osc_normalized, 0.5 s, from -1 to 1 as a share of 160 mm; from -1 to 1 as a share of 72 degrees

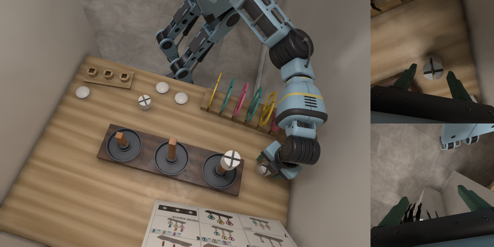R 255 -337 399, 0 0 -100, 0 100 0, 110. L 87 818 58, 1 0 -100, -25 97 0, 68. Base. Camera 464 832 834, -21 -32 -92, -91 41 7

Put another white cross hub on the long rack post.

[0.000, 0.000, 0.000, 0.000, 0.000, 0.000, -1.00, -0.001, -0.001, -0.089, 0.000, 0.000, 0.000, -0.24, 0.000, 0.000, 0.000]
